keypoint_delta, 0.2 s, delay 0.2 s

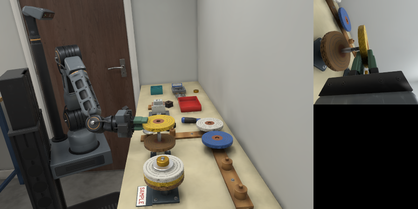R -74 376 814, 100 1 -10, 1 -100 0, 14. Base. Camera 535, -3 35 94, 100 8 0

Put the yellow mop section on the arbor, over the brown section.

R497504499501493505501504505 B500500500
